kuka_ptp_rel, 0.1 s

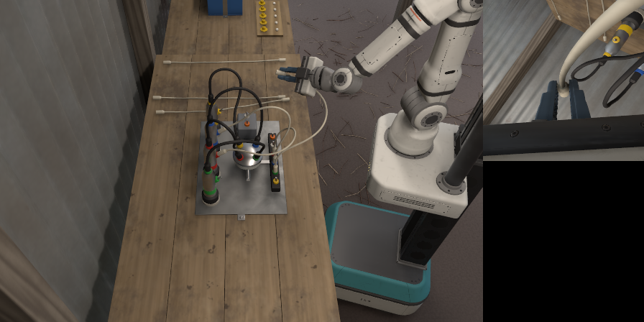R joints -25 -3 144 68 -47 97, 507 44 1163, 87 -34 -35, 3 76 -65, 14. Torso joints 531. Base. Camera 332 1122 2057, 18 -61 -77, -96 -28 0

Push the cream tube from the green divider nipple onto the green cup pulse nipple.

PTP_REL {A1 -2.15, A2 -0.01, A3 0.09, A4 -0.45, A5 -1.20, A6 -2.47}
GRIP(0.0)
